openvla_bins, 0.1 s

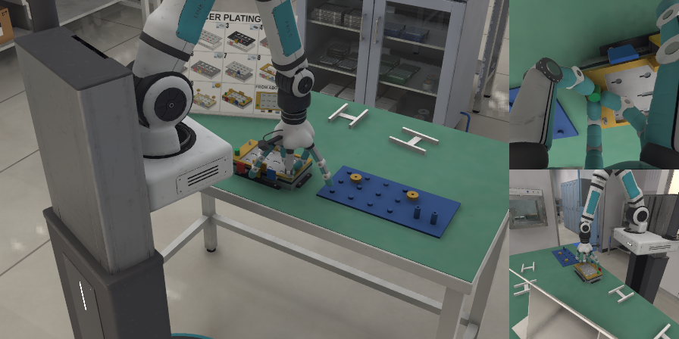R 93 5 1567, 1 83 56, 20 -55 81, 12, tips 0 -14 133, 94 -31 143, 9 12 133, -8 11 133, -94 -31 143. Base. Camera 919, -1 -83 -56

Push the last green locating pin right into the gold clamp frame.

128 125 125 128 128 128 23 128 127 128 128 128 128 128 128 128 127 129 128 128 128 128 128 128 128
